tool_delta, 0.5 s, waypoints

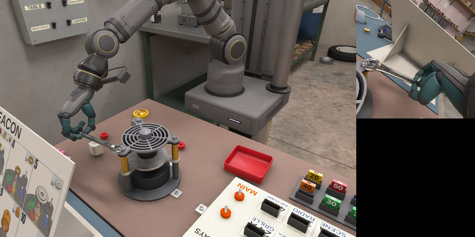R -220 339 476, 8 98 -16, -65 -7 -75, 0, tips 12 28 90, 16 46 91, 5 27 69. Base. Camera 470, -1 52 85, 100 2 0

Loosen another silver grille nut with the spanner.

R507498502501500497501t506521488i504483485m500500500 B500500500
